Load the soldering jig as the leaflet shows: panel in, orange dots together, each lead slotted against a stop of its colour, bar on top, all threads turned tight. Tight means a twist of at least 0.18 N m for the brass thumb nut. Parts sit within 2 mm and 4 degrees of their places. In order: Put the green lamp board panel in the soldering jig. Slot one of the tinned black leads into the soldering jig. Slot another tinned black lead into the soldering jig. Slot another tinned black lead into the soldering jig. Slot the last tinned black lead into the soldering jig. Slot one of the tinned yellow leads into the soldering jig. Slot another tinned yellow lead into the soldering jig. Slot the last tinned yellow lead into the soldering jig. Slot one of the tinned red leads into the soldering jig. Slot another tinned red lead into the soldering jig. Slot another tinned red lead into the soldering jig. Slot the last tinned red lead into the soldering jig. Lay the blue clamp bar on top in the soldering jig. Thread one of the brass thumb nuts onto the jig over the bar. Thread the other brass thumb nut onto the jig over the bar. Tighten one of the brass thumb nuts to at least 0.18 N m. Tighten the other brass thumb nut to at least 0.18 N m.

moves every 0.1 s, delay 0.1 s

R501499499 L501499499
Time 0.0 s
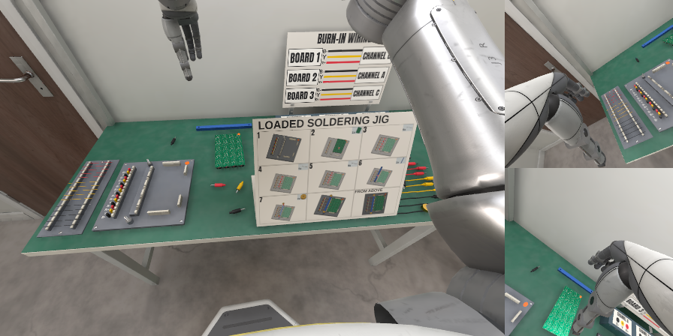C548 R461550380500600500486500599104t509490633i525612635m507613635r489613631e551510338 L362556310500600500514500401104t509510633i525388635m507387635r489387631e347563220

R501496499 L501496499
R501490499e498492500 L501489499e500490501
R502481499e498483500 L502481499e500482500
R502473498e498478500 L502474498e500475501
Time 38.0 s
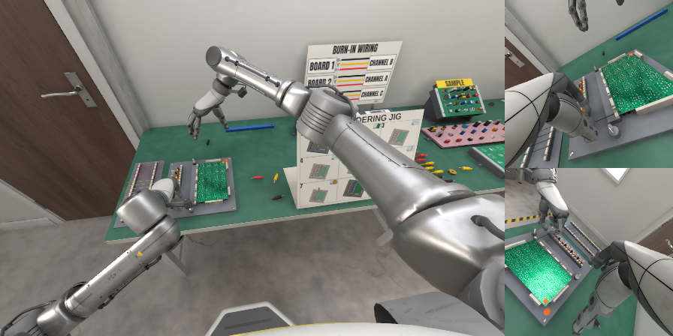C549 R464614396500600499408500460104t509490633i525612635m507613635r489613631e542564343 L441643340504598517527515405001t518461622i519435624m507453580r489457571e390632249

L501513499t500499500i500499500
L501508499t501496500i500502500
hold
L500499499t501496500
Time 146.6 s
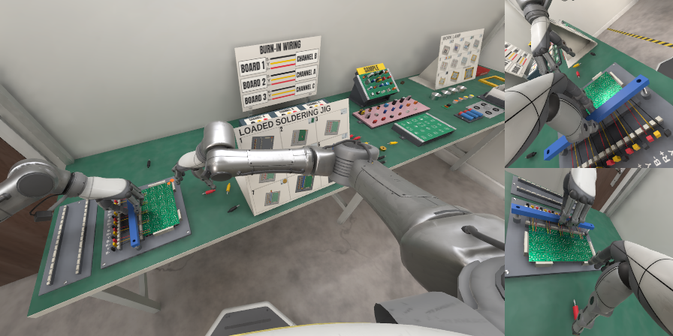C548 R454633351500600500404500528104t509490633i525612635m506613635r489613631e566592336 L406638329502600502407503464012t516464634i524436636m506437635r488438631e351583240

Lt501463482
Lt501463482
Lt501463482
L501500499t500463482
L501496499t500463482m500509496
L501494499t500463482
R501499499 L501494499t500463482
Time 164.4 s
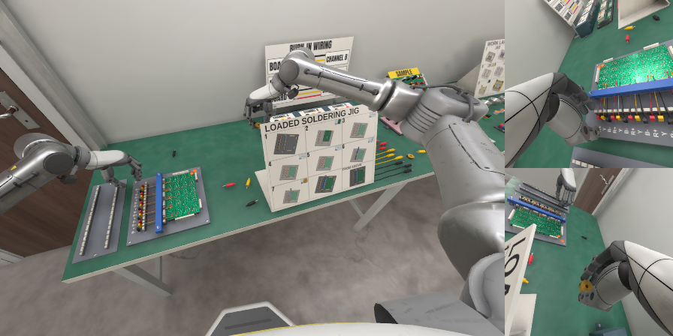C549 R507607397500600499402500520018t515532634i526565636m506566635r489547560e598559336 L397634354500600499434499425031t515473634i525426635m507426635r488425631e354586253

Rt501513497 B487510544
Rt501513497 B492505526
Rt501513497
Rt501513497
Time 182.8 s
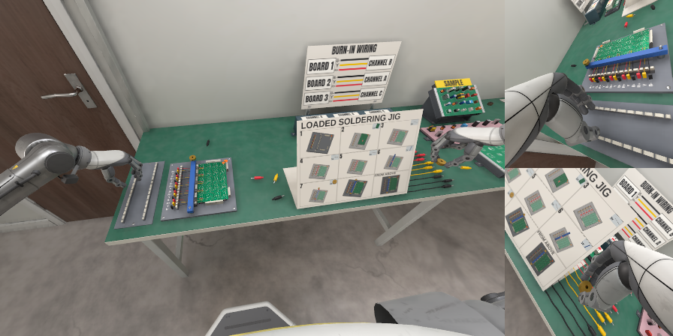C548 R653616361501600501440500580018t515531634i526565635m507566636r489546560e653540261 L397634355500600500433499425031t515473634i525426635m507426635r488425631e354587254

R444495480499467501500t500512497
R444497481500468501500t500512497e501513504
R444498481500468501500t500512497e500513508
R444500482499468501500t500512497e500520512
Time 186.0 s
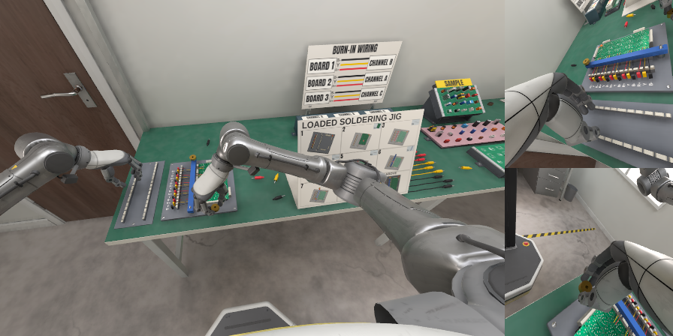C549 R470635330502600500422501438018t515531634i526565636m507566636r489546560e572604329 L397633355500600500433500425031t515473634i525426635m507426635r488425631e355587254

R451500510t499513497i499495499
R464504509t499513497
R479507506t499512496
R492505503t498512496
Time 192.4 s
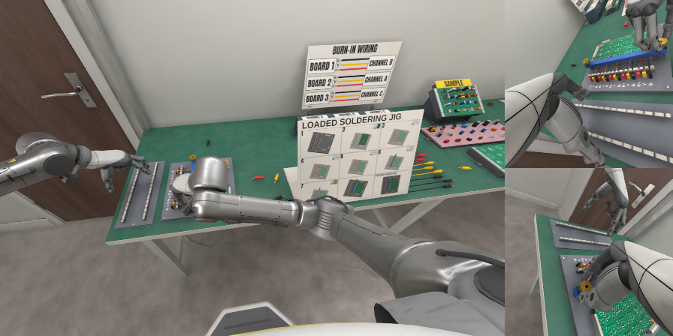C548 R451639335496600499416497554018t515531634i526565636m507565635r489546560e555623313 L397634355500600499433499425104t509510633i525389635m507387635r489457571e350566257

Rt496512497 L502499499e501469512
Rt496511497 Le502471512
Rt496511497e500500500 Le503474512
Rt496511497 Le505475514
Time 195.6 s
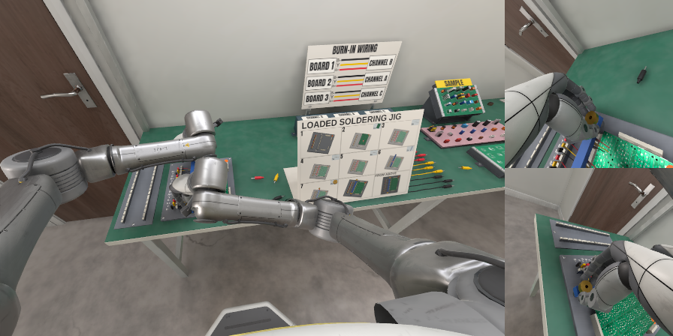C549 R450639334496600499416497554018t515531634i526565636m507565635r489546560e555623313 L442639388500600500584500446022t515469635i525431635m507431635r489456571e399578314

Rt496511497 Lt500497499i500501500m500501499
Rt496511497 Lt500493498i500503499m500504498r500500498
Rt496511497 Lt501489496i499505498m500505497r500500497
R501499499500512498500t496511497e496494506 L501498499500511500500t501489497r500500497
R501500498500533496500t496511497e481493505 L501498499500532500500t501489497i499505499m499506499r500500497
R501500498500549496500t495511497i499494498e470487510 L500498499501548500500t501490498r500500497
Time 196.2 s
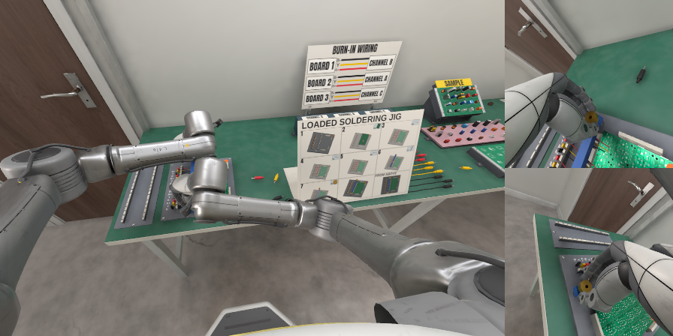C549 R450639334497600499419498558018t515531634i526566636m507565635r489546560e554623313 L442639388500600500581500442019t516467634i525431635m507432635r489456569e398578313

R500499497500554498500t495511497i499493498e464478516 L499498499501554500500t501489497r500500497
R501499498500549499500t498505499i499496499m500496499e465475517 L500498499500549499500t500495499i500502500m500502499r500500499
R501499498500538499500t500499500i499500500m500499500e470479511 L501498499500538499500t500500499i500500499m501499500r500500502
R501499498500529499500i500501500m500500499e476479511 L501498499501530499500t500501500i500499500
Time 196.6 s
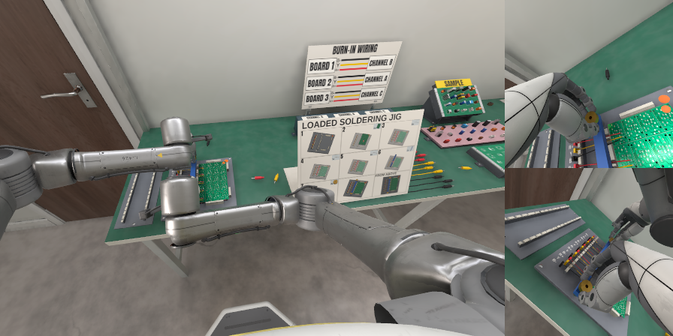C549 R451639334499600500475500597018t515531634i526566636m507566636r489546560e542616318 L442639388499600500526500403019t516467634i525432635m506433635r489456565e383571306

R500499497500525500500t500499500i500501500m500500499e480454529 L501498499501527499500m500499500
R501499498500515500500t500499500i500501500m500500499e488430544 Li500498500m500499499
R502499501500485499500t500498500m500499500e512426546 L501499499500484500500t500501500m500498499
R502499500499455499500t499496500i500504500m500502500e537443537 L501500499499454500500t500502500i500498500m500497500
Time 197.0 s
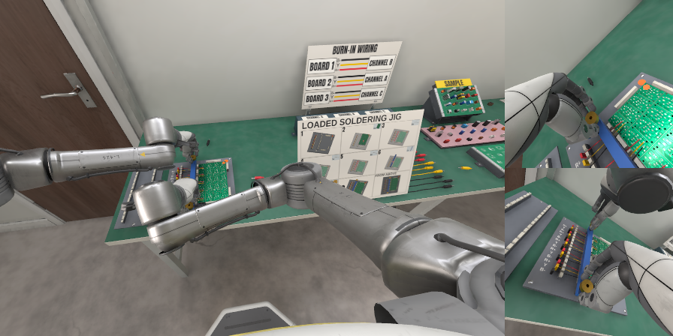C549 R451639334500600501507499600022t515530634i526568636m507569636r489546560e536591333 L442639388500600500493500400022t515469634i525430635m507431635r489456568e379568303

R503498499498439500500t500498500i500503500 L503499500500439500500m500498500
R503498499498436500500i500503500r500499501e553464520 L503498500501436500500e547522527
R501498499499436501500t500501500i500503499m500503499r500498505 L502499499500436501500t500501500i500499500m500499500r500500502
R500498498499436501500t500502500i500495499m500496499r500497511e535456513 L500499499500436501500t500497500i500501500m500501500r500500504e558518527
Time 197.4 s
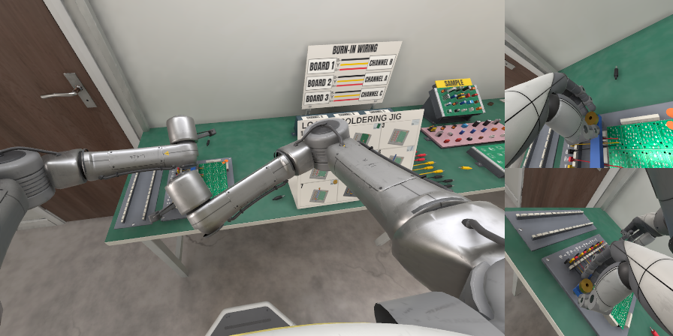C549 R451640334502600500441501580027t515527634i526571636m507571636r489546560e550578341 L442639388502600500560499420026t515471634i525429635m507428635r489456568e390575309

R500499498499435501500t501505501m500495500 L500500498499436502500t501495500i500504500m500504500e559502528
R500497499499440502500i499496500 L501498498499441502500e554482528
R500496499498456502500t501505500i499501500m500501500 L501497498499456502500t500501500i500504500m500504500e541476522
R499496498498471502500t500502499i499498500m500498499 L500496498500471501500t500497499i500500499m500499500e527481514
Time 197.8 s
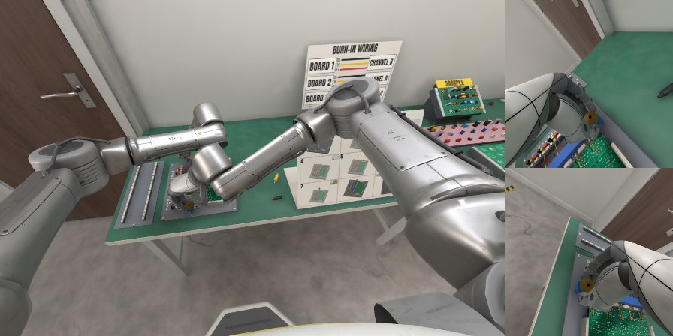C549 R451640334502600501400502505021t515531635i526569636m507569636r489543571e556556345 L442640388501600500600499494021t515468634i525431635m507431635r489456572e410576319

R499498496499478501500t500505498i499495499m500495498r500501499 L500497498500478501500t501493498i500502499m500501499r500500498e523486510
R497498497500480502500t501510497i499493498m500493497r500500497e423422474 L501497498500479501500t501489497i499503499m500503498r500500497e523488509
R499498500501481501500t501511497i500496499m500494498r500500497e411427462 L501498498499480501500t501490497i499504499r500500497e523489507
R501496500501483500500t501513497m500497499r500500497e433456467 L500498498500484500500t500491498i499506499m500504499r500500497e520488507
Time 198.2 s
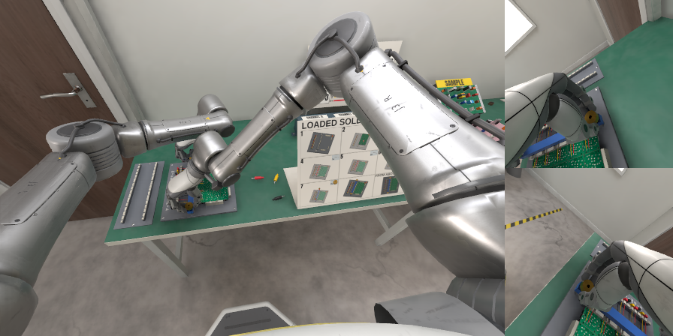C549 R450640333500600500405499470019t515531634i525566635m507567635r489544570e537529341 L442640388500600500595500531019t516467634i526431635m507431635r489456570e419569324

R501498498500500499500t501512497m500497499r500500497e496499499 L500497499500501500500t500491498r500500497e506482505
R501500495499518499500t501511497i499496499r500500497e561548530 L500498499500519500500t500490497r500500497e490481501
R502499496499529500500t501511497r500501497e584578535 L501498499500530500500t501489497r500500497
R502499498500535500500t501512497r500501497e573589522 L501498499500535500500t501489497r500499497
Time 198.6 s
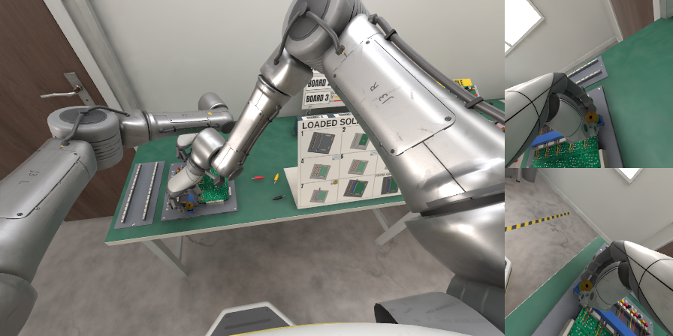C549 R451639334500600500405501468018t515532634i526567635m507567635r489543566e535526340 L442639388500600500595500532019t516467634i526432635m507433634r489456566e421563326

R500499498501546500500t501511497m500495498r500501497e551592507 L499498498500545500500t500490497i499505498r500499497
R500499498501557501500t500510497i499495498r500501497e528585497 L499498498500556500500t500490497r500499497e458491486
R500499499501564502500t500510497 L499498499501562500500t500490498
R499498499501565501500t500509497r500501499e478554489 L499498499501563499500t500490498r500499498e451489478
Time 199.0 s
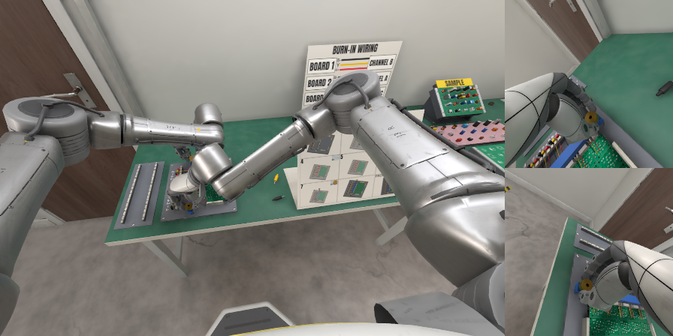C549 R451640333502600499404502529018t516534634i526568636m507569635r489545562e556560345 L442640388499600500596500470018t516467634i526432635m507432635r489455562e407557322

R499498499501565501500t500509498r500502499 L500498499500563499500t500490498
R500498499502564500500t500507498i499496499m500496499r500501500e451536484 L500498499500563499500t500493498i499503499m500502499e457487474
R500498499502564500500t500502500i500499500m500499500r500499500e446524483 L500498500500563499500t500498500i500501500m500501500r500500501
R500498499502553499500t500501500i500501500m500501500e448490491 L501498499501553499500t500501500i500499500m500499500r500501501
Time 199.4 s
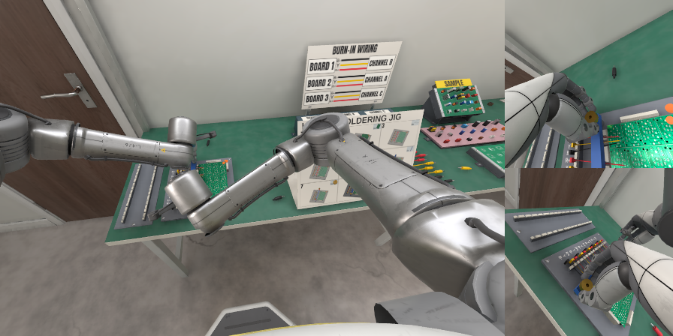C549 R451640334500600499463501593018t516533634i526568635m507568635r489547560e544579340 L442640388499600499537500407019t516467634i525432635m507432635r489454560e389552313

R501498500502510500500t500500499i500501500m500501500e479460506 L501498499501509499500
R502498500501466500500t500499500i500501500m500501500 L501498500501465499500t500501500i500499500m500499500
R504497501500443500500i500502500 L504499501500441499500t500501500m500499500e532516522
R503497500500438501500t500498500i500503500m500503500 L503499500500436500500t500503500i500498500m500497500e541516526
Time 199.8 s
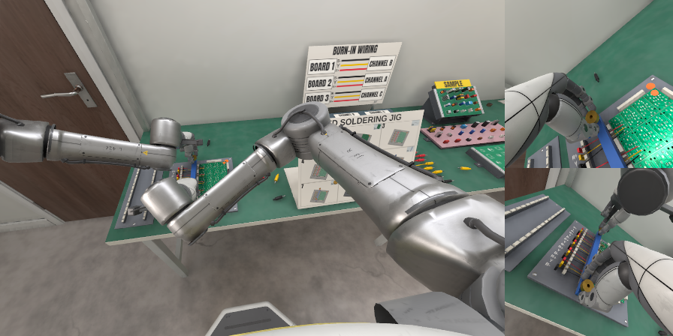C548 R451640334501600500482500598022t515532634i526569635m507570635r489545560e537569341 L443639388500600500518500402022t515468634i526430635m507431635r489455561e386551310

R501498500500437501500i500503500 L502498500500436501500
R500498499499436501500t500502500i500498500m500497500r500498511e535467506 L500499499500436501500t501497500i500502500m500502500r500502510e551519525
R500497499499436501500t501504500i500496500m500495500 L500499499500436501500t501494500i500504500m500504500
R501497499499437501500i500495500m500495500e485434498 L501499498500437501500i500504500m500504500e555519519
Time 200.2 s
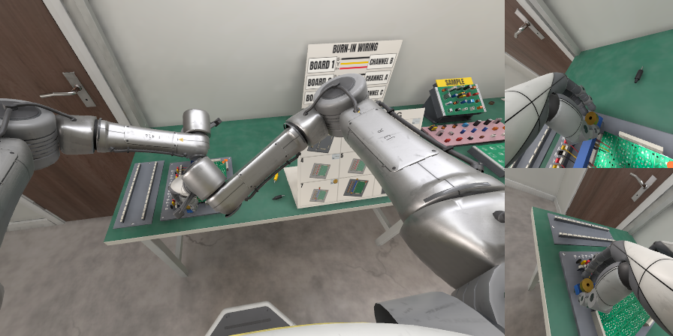C549 R450639334502600500412501548025t515531634i526572635m507572635r489544563e551556345 L442639388501600500588499452025t515470634i526429635m507429635r489456564e401557319

R500498498499441502500t499500500i499500500m500499500 L501500498499440501500t500497499i500499500m500499500
R498497500499447502500t500503499i499499499m500496498r500500499 L500499497499445501500t501494498i499501499m500501499r500499500e551511513
R499496501499478501500t500508498i499497499m500494497r500500497 L500499497499476501500t501490497i499503499m500504498r500500497e527499507
R499497499499517500500t501511497i500496499r500500497e526523509 L500498498500517501500t501488497i499505499
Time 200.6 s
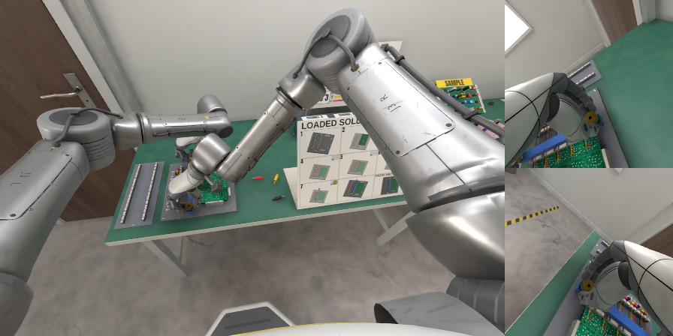C549 R450640333500600501405500468021t515532634i525569635m507569636r489543571e536528341 L442640388501600500595499533021t515468634i526431635m507430635r489457571e420564325

R501500496499545500500t501510497i500497499m500498499r500500497 L501498499500545501500t501488497r500500497
R502499498500557500500t501512497i500497499m500497499r500500497 L501498499500557501500t501488497r500500497
R501498499501562500500t501511497r500500497e530577503 L500498499500562500500t500489497m500503499r500500497
R499498499501564501500t500509498i499495499m499493498r500501497 L499498498500563499500t500490497i500505498m500505498r500500497
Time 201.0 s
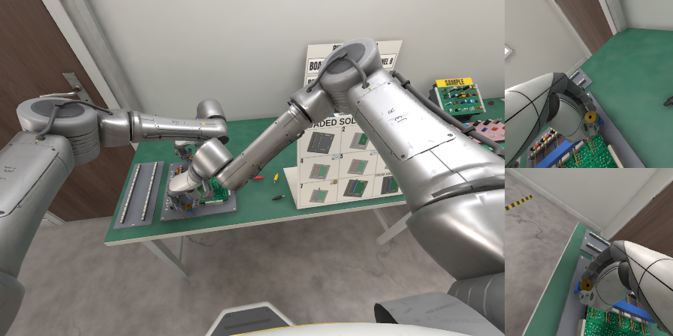C549 R450639333501600499401501512018t516534633i526569635m507569635r489543567e551548345 L442639388499600500599501488019t516466634i525431635m507431635r489457567e411558323

R498498499502564501500t500507498r500501497e475544493 L499498499501563499500t500490497r500499497
R499499499501565501500t500509498r500501497e460536490 L500499500501564499500t500490497m500504499r500499497
R500498499501564500500t500506498i499497499m500497499r500500499 L500498500500564499500t500493498i499503499m500502499r500500499
R500498499501564499500t500502500i501500500m501500500r500499501e447525483 L500498499500564499500t500498500i500500501m500500501r500501501e464488476
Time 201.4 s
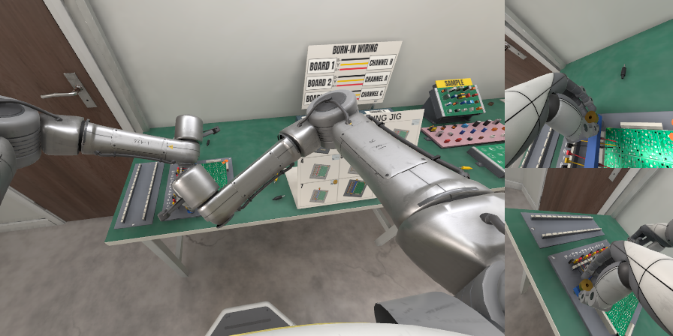C549 R451639334500600499457501590018t516533634i525568635m506567635r489544562e541570342 L442640388499600499544500410019t516467634i526432635m507432634r489456563e389551313

R501498499502546499500t500501500i500501500m500501500r500499502e454493490 L501498499501546499500t500499500i500499500m500499500r500501502
R501498499502500499500t500500499i500502500m500502500e490470504 L501498499501500499500t500501500i500499500m500499500
R501498500501459500500e527470513 L502499500501459499500i500499500m500498500
R503498500500440500500t500499500i500502500m500501500 L504499500501440500500t500501500i500499500m500498500e535515524
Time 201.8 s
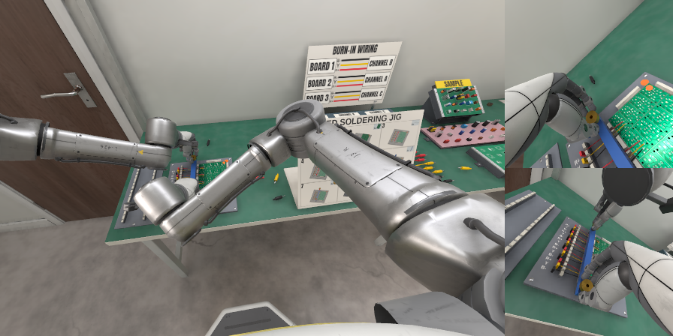C548 R451640334501600500489501599021t516532634i526569635m507570635r489543564e537564342 L443640388500600499512499401022t515469634i526430635m507431635r489457564e387550311

R503498500500437501500t500498500i500502500m500503500 L504499500500436500500t500502500i500498500m500498500e545515528
R501498499500436501500m500502500 L501498499500436501500e549517527
R500499499500436501500t500502500i500498500m500497500r500500507 L500500498499436501500t501496500i500503501m500502501r500500507
R499498499499436501500t501504500i500496500e509454502 L500499498499436501500t501494500i500504500m500504501e553521521
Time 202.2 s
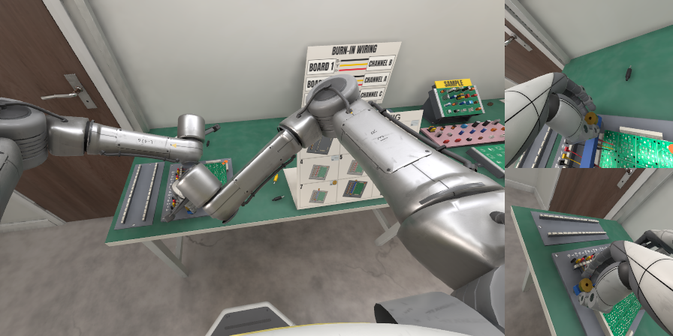C549 R451640334502600500423501564025t515530634i526572635m507572635r489543564e548556345 L442640389501600500578499437026t515471634i526428635m507429635r489457564e398555318

R499497499499437502500m500496500 L501499498499437501500t500499500i500505500m500504500
R499497498499439502500t500499500i500501500m501500500 L501498498499439502500t500496499i500501499m500500499
R499496500499451501500t500503499i499499499m500498499 L501499497499451501500t501491497i499502499m500502498r500499498e546510511
R499496500499489501500t500507498i499497499m500496498r500500497 L501499497500488501500t501487497i499504499m500504498r500500497e519492506
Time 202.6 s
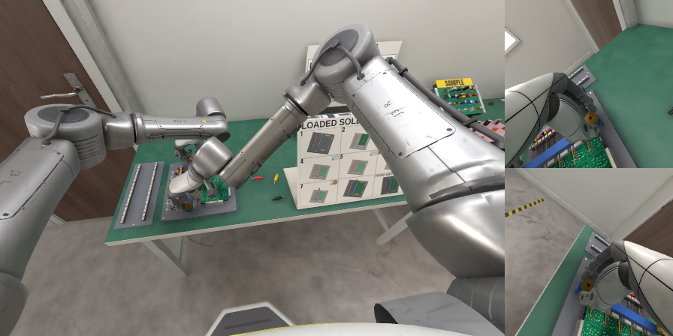C549 R450640333501600501402501481021t516532634i526569635m507570635r489543571e541533343 L441640388501600500598499520021t515469635i526432635m507431635r489457571e417563324

R499498498499527500500t501511497i499495499m499495498 L500498498501526501500t501489497m500505498r500500497
R502500496499549500500t501511497r500500497e566578520 L501498498500550501500t501489498i499505499r500500497
R502499498500558500500t501512497r500500497e548585510 L501498498500559501500t501489497r500500497
R500499499501563500500t500509498m500495499r500500497 L499498498500562500500t500490497m500504499r500500497
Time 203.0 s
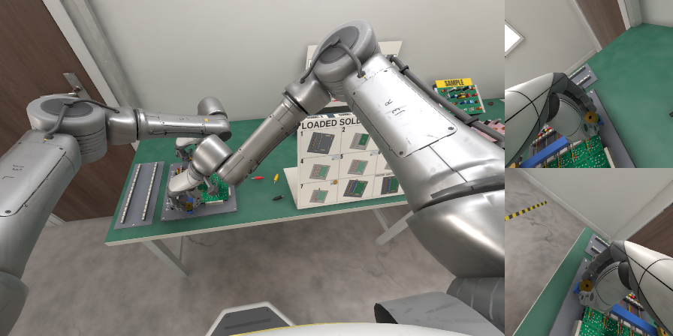C549 R450640333501600499400501498018t516533633i525568635m506568634r489543568e548541345 L442640388500600500600500503018t516466634i525432635m507432635r489457568e415558324

R499499499502564501500t500507498i500495498m500494498r500500497e492557495 L499498498500563499500t500490497i499506498r500499497
R499499499502564501500t500507498r500501497 L499498499500564499500t500490497r500499497
R499499499501564500500t500507498i499495499e456536488 L500499499500564500500t500490497i499505498r500499497
R500499499501564500500t500504499i499498500m500498499r500500499 L500499499501563500500t500495499i500502499m500502499r500501500
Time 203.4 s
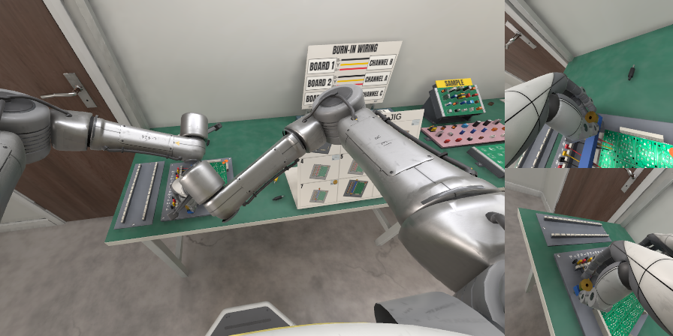C549 R451640334500600499444501583018t516533633i526568634m506567634r489544564e544569343 L442640388500600499556500417018t516467634i525433635m507432635r489456563e392550315

R500499499501563499500t500501500i500501500m500501500r500499502e446516484 L500498499500563499500t500500501i500499500m500499500r500501502e467489477
R501498499502548499500t500501500e455498488 L500498499500548499500t500501500
R501498499502525499500t500500499i500502500m500502501 L500498499501524498500i500499500m500499500
Rt500500499m500501500 Lt500501499m500499500
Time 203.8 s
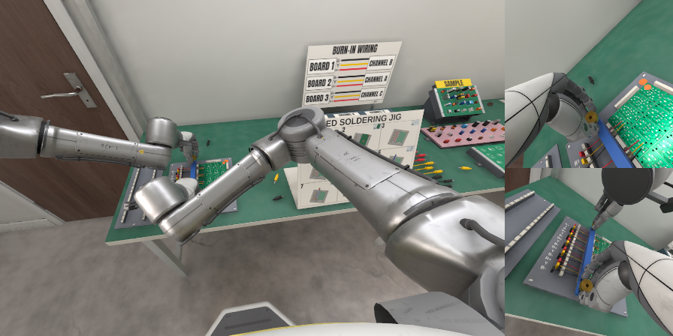C549 R451640334500600499511501599021t516532634i526569635m506569635r489543565e531572339 L442640388499600499489499401021t515468635i525431635m507431635r489456564e384546309

Rt500499500i500502500m500502500 Lt500502500i500499500m500498500
Lt499503500i500497500m500496500
Ri500501500 Lm500497500
R500499499500485500500e509488506 L501499499500485500500m500499500r500500503
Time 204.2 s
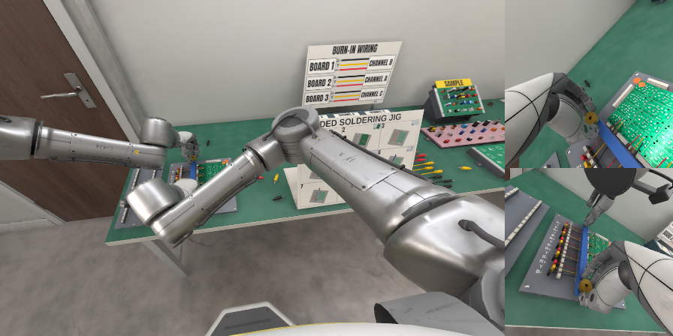C549 R451640334500600500517500598024t515530634i526571635m506571635r489543565e528572338 L442640388500600500484500401025t515470634i525429635m507429635r489456565e382547308

R500499500500461500500t500499500i500501500m500502500r500500502 L501499500500461500500r500500505e516511513
R502498500500444500500r500500504 L503499500500444500500r500500505
R503498499500438501500t500498500r500500504e549472515 L504499500500438501500e539514526
R503499499499437501500 L503499499500437501500m500499500r500500502e546514528
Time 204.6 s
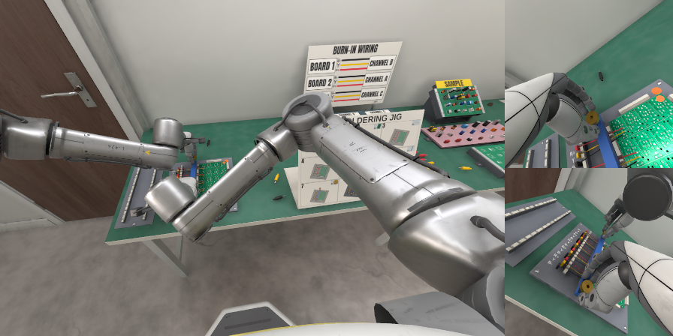C549 R451639334501600500463500593027t515530634i526572635m506573635r489543568e542561344 L442640388502600500539499408028t515472634i526427635m507427635r489457570e391551314

R501498499499436501500t500499501i500502501r500500502 L501498499500437502500t500499500
R501498498499436501500t500503501i500498501m501497501r500500502e526463504 L500498498499437501500t501496500i500503500m500503500e552518524
R500498499499437501500t501504500i500496500m501496500 L501498498499437501500t501495500i500504500m500504500
R500498498499438501500t501506500i500494500m500495500 L502498498499438501500t500498500i500505500m500504500
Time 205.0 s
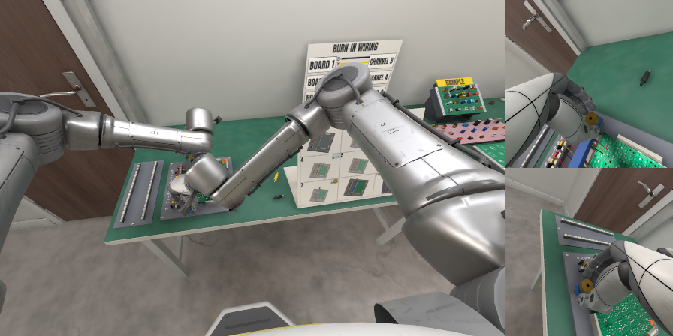C549 R450639334501600501408501540027t515529634i526573636m507572635r489543571e551551345 L441639388501600501592499461027t515470634i526428635m507427635r489457571e404555321

R499498499499439502500t500502500i500499500m500499500 L501500498499440501500t500501500i500505500m500504500e554522514
R500496501499465501500t500505499i499498499m500498499r500500499 L500499498499465501500t500497499i500500499m500501500
R500497500499510500500t501510497i499497499m500496498r500500497e510510503 L501499497500510501500t501492498i499501499m500502499r500500498
R501500497499546500500t501512496i499495498m500496498e551558516 L501498498500546501500t501489497i499502499m500503498r500500497
